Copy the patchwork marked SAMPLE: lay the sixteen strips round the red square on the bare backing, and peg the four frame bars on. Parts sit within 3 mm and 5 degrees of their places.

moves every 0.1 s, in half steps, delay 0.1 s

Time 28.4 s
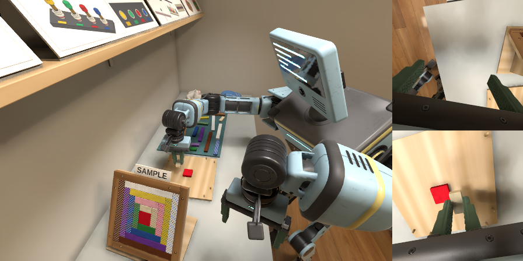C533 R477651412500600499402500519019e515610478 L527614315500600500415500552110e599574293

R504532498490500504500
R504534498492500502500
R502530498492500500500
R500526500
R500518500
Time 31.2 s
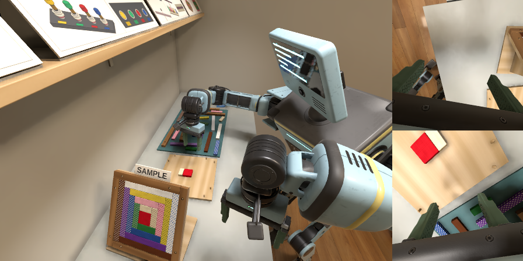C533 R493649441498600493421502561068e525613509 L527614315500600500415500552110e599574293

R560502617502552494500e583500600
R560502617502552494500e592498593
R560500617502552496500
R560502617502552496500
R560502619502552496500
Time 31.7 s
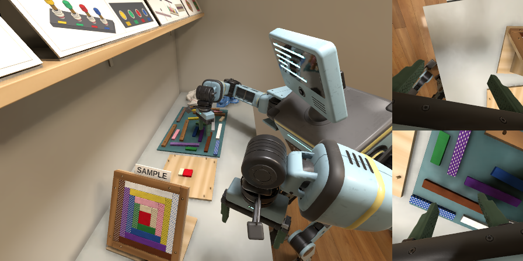C533 R509649472498600495460503591068e549612535 L527614315500600500415500552110e599574293

R560502617502552496500
R560500617504552496500e622498544
R558502615504552496500e621502532
R558506615502552498500e621502520
R558510615502552498500e624488510
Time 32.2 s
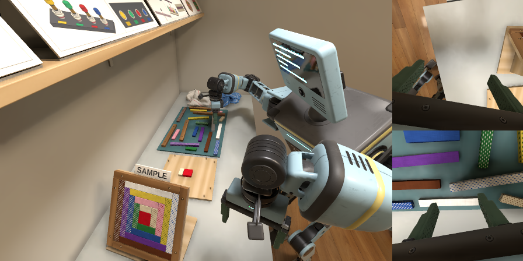C533 R525650504500600498508502600068e582611550 L527614315500600500415500552110e599574293

R557512609502552498500e616476500
R551512601504548498500e596478493
R536508574504538500500e568492493
R524506547502524500500
R511504523500512498500
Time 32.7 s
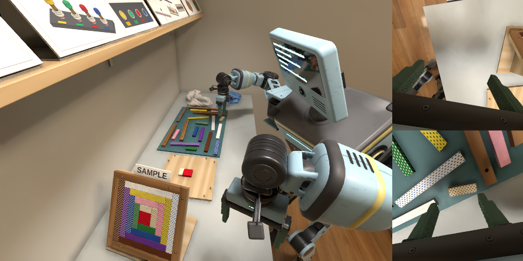C533 R538652529500600500548500588068e611608550 L527613315500600500415500552110e599574293

hold
hold
hold
R498516498500498502500
R498532498
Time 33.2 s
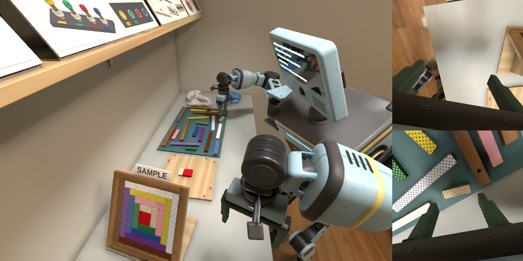C533 R538653531500600500551500586068e613608550 L527614315500600500415500552110e599574293

R500538500500498500500
R500538500500496500500
R498534500
R498528498e500510500
R500520498
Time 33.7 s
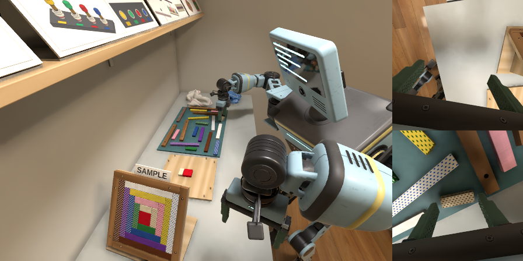C533 R538663531500600500549500587068e613608549 L527614315500600500415500552110e599574293

R500512500
R500506502
R500504500
R500502500
hold
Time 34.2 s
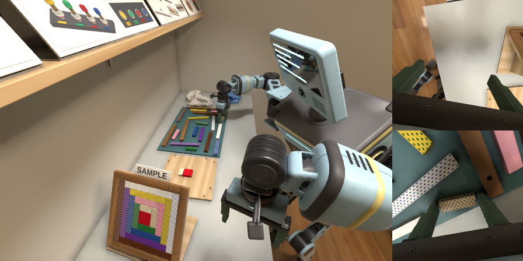C533 R538665531500600500549500587068e613609549 L527613315500600500415500552110e599574293

hold
R500500500500500500487
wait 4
R500500500500500500494
hold
hold
R500480500
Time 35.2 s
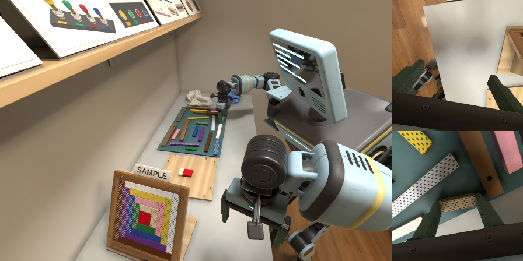C533 R538665531500600500549500587059e613609549 L527614315500600500415500552110e599574293

R500456498
R496436490500494500500e490494502
R491430478500486500500e476502505
R476448451500470500500
R462472424500456498500
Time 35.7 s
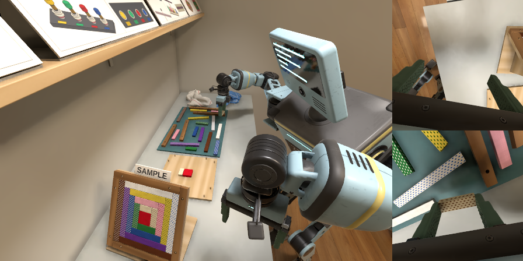C533 R536651527499600500542500591059e611608550 L527613315500600500415500552110e599574293

R453490404500448498500
R447498393500444500500
R445500389500442500500e378512490
R445500389500442500500e371516478
R445500389498444500500
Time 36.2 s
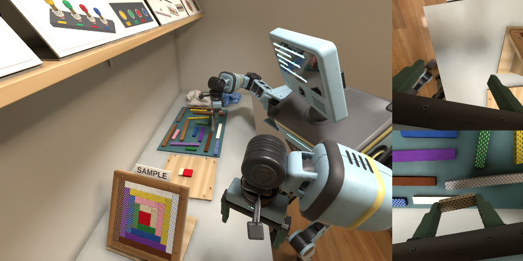C533 R523649500500600501492499600059e584609550 L527614315500600500415500552110e599574293

R447500389498444500500
R447500389500444502500
R447500389500444502500
R445498389500444500500
R445498389500442500500e398506413
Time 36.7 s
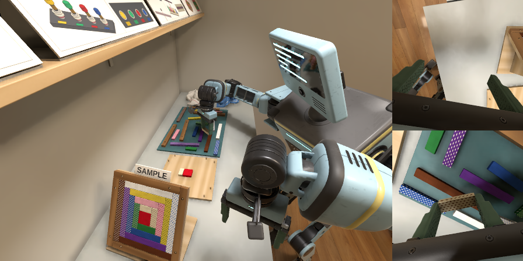C533 R509649470500600500442500582059e550613536 L527614315500600500415500552110e599574293

R447500389500442500500
R447500389498444502500
R447504389498444502500
R447506391500446500500e443486403
R447506395500452500500e453478404
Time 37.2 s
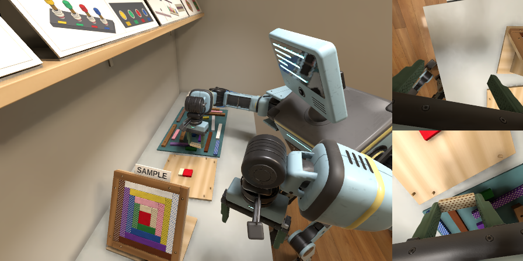C533 R495650439501600500408500540059e526615510 L527613315500600500415500552110e599574293

R451504403498462502500
R466506428498480502500
R478504457500494502500
R489502481
R496500496
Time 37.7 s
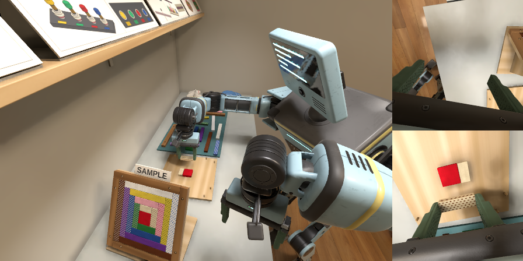C533 R485651420500600501402500518059e517612489 L527614315500600500415500552110e599574293

hold
hold
R498512500
R498524500500498500500
R498534500
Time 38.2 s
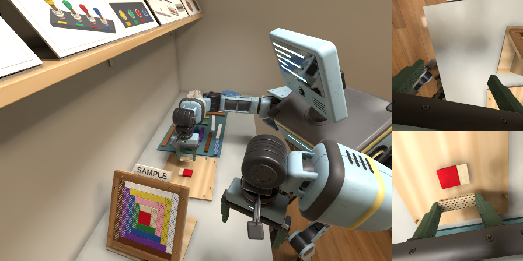C533 R485653419500600500402500518059e517613488 L527614315500600500415500552110e599574293

R500536498498500500500
R500538498
R500534500
R500528500
R498520500
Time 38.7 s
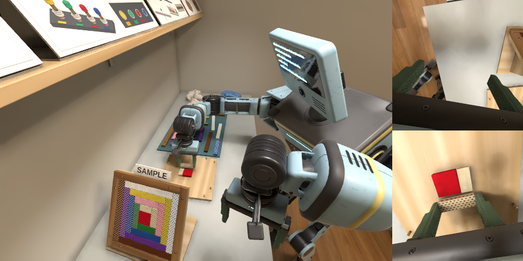C533 R485662419500600500402500518059e517617489 L527614315500600500415500552110e599574293

R498514498
hold
R500502496
R500500496
R500502498
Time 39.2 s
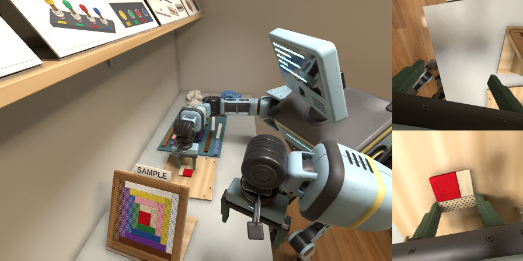C533 R485664419500600500402500518059e517619489 L527614315500600500415500552110e599574293

hold
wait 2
R500500498500500500510
R500500498500500500507
hold
hold
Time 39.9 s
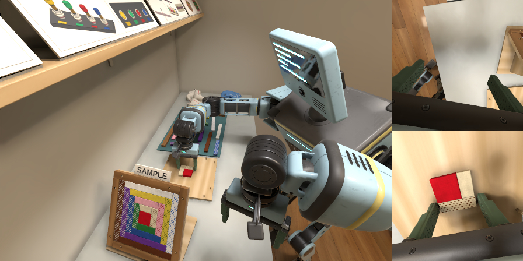C533 R485665418500600500402500518066e517619488 L527614315500600500415500552110e599574293

hold
hold
R500480500
R500458504
R503440518
R506436542500500500506
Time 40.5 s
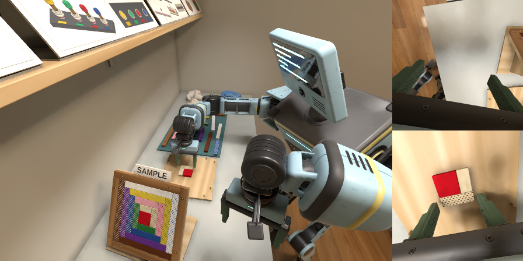C533 R485659419500600500402500518066e517617488 L527614315500600500415500552110e599574293

R508452580
R510480613
R514502627500502498500e547498602
R514510623502502498500e553498597
R509508593
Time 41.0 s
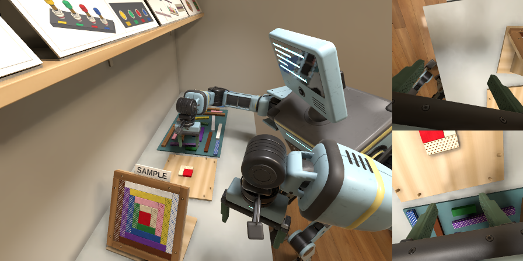C533 R488652448500600500402500519072e527613513 L527613315500600500415500552110e599574293

R505506556
R503504526
hold
hold
hold
R500516498500502500500
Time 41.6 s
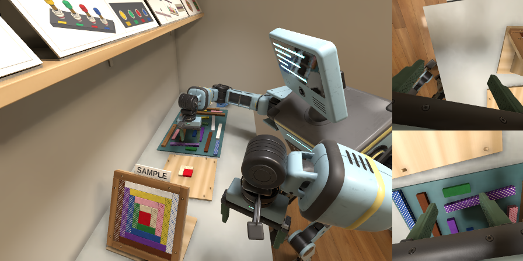C533 R488652456500600500402500519072e531614518 L527614315500600500415500552110e599574293

R500532498
R500542500
R498542498
R500536498
R500526498500502500500
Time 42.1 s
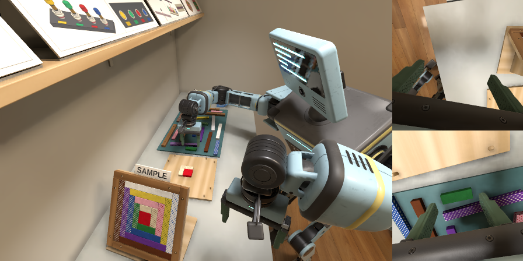C533 R488660456500600500402500520072e532616519 L527614315500600500415500552110e599574293

R500520500
R500514500
R500508500
R500504500
hold
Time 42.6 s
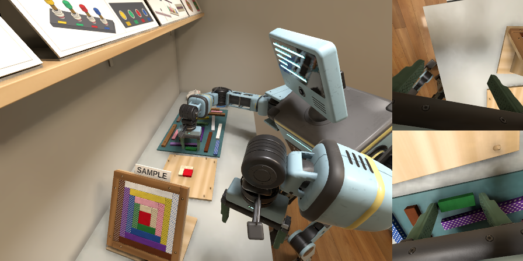C533 R488665455500600500402500521072e532618519 L527614315500600500415500552110e599574293

hold
R500500500500500500483
hold
hold
hold
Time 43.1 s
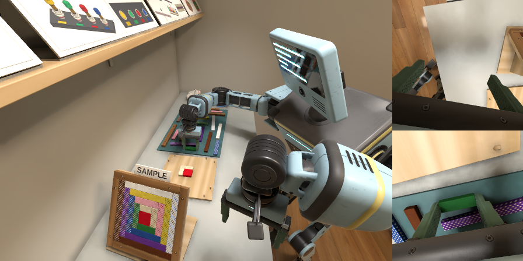C533 R488666455500600500402500520059e532618519 L527614315500600500415500552110e599574293

hold
R500500500500500500494
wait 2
R500478500
R502456500
R502436496500504500500
R502428490500512500500
R503444478500528500500e487476483
